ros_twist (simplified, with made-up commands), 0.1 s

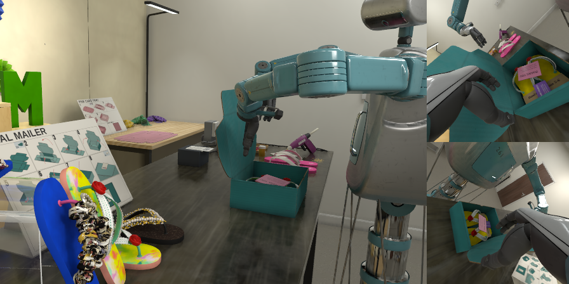R 478 -195 1161, 14 23 -96, -57 81 11, 71, tips 15 4 124, 21 90 125, 4 90 125. L 445 159 1109, 15 -11 -98, -19 97 -14, 70, tips 15 -4 125, 21 -89 126, 5 -90 125. Base. Camera 156 1267 1337, 33 -92 -19, -94 -35 4

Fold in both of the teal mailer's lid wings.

right_twist: {linear: {x: 0.000, y: 0.000, z: 0.000}, angular: {x: 0.00, y: 0.00, z: 0.00}}
right_gripper: {position: 0.071}
right_thumb: {thumb_x: 0.000, thumb_y: 0.000, thumb_z: 0.000}
right_index: {index_x: 0.000, index_y: 0.000, index_z: 0.000}
right_middle: {middle_x: 0.000, middle_y: 0.000, middle_z: 0.000}
left_twist: {linear: {x: 0.038, y: 0.041, z: 0.048}, angular: {x: -0.02, y: -0.08, z: -0.69}}
left_gripper: {position: 0.071}
left_thumb: {thumb_x: 0.000, thumb_y: 0.000, thumb_z: 0.000}
left_index: {index_x: 0.000, index_y: 0.000, index_z: 0.000}
left_middle: {middle_x: 0.000, middle_y: 0.000, middle_z: 0.000}
cmd_vel: {linear: {x: 0.000, y: 0.000}, angular: {z: 0.00}}
